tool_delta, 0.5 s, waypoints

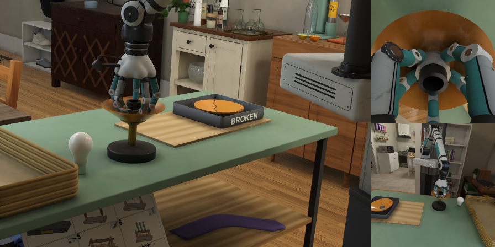R -107 428 1557, 0 100 0, 60 0 80, 46, tips 0 -31 146, 30 -10 146, 18 24 146, -18 25 146, -29 -10 146. Camera 554, 2 28 96, 100 -7 0

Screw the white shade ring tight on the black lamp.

R500499501500501527485t500513494i482506492m485484490r512483491l519505491
